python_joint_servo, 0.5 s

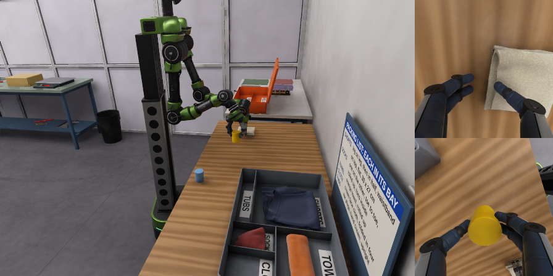R joints 15 -12 130 -14 -81 -161, 408 -338 193, 0 0 -100, -80 60 0, 39, tips 0 -29 145, 12 26 146, -12 29 146. L joints -31 16 73 -36 -100 -76, 504 31 37, -1 -4 -100, 25 97 -4, 34, tips 0 26 145, 12 -25 146, -12 -25 146. Torso joints 718. Base. Camera 280 -1772 849, -3 91 -42, 100 1 -5
right.servo_j([0.264, -0.202, 2.277, -0.248, -1.419, -2.808])
right.gripper.move(0.039)
right.move_thumb(0.000, -0.029, 0.145)
right.move_index(0.012, 0.026, 0.146)
right.move_middle(-0.012, 0.029, 0.146)
left.servo_j([-0.548, 0.271, 1.279, -0.634, -1.738, -1.320])
left.gripper.move(0.034)
left.move_thumb(0.000, 0.026, 0.145)
left.move_index(0.012, -0.025, 0.146)
left.move_middle(-0.012, -0.025, 0.146)
torso.move(0.718)
base.move(0.000, 0.000, 0.000)

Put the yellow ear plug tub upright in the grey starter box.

right.gripper.move(0.024)
right.move_thumb(0.000, -0.009, 0.140)
right.move_index(0.012, 0.013, 0.142)
right.move_middle(-0.012, 0.010, 0.140)
left.servo_j([-0.544, 0.263, 1.374, -0.515, -1.776, -1.347])
left.move_thumb(0.000, 0.027, 0.145)
left.move_index(0.012, -0.026, 0.146)
